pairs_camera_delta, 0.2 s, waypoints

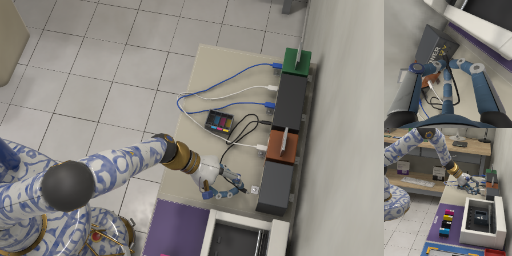R 121 157 1266, 79 43 45, -57 23 79, 8, tips 0 -12 144, 11 5 144, -11 5 144. Base. Camera 1303, -4 -43 -90

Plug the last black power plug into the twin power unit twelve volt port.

position x=+1 y=+11 z=+22 rotation rx=-0.6 ry=+2.1 rz=-2.1 grip=-8 thumb thumb_x=+0 thumb_y=+6 thumb_z=-4 index index_x=-12 index_y=-5 index_z=-7 middle middle_x=+10 middle_y=-5 middle_z=-7 | base forward=+0 left=+0 turn_left=+0.0
